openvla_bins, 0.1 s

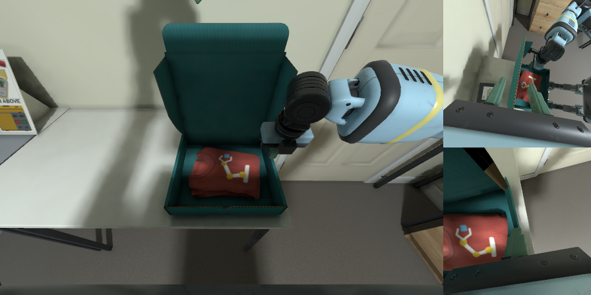R 155 20 447, 0 52 85, 100 0 0, 0. L -40 -281 264, 57 54 62, -1 76 -66, 46. Base. Head 0 49. Camera 423, 0 -66 -75

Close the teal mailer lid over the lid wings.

128 128 128 128 128 128 0 128 129 129 128 128 128 107 128 128 128 128 128
